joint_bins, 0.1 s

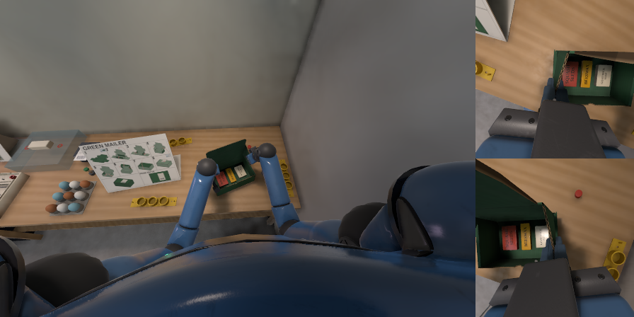R joints -5 3 106 7 -82 -18, 541 -150 162, 43 15 -89, 39 -92 3, 6. L joints -26 1 109 -13 -94 31, 479 79 162, 35 8 -93, 14 -99 -3, 6. Torso joints 787. Base. Camera 97 -10 902, 52 -8 -85, -15 -99 0

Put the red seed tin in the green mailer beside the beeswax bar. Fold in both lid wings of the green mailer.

125 121 132 124 140 142 10 122 126 127 120 132 144 10 128 128 128 128
